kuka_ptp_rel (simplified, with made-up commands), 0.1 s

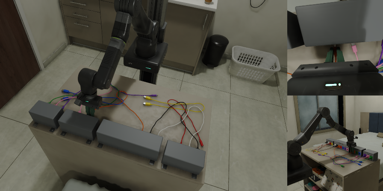R joints 3 55 67 1 47 -4, 699 -97 895, 18 0 -98, 0 -100 0, 11. Torso joints 487. Base. Camera 1232 287 1739, -66 -15 -74, -30 95 7

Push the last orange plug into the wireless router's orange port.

PTP_REL {A1 -0.03, A2 0.38, A3 -0.71, A4 -0.01, A5 0.32, A6 0.05}
GRIP(0.0)
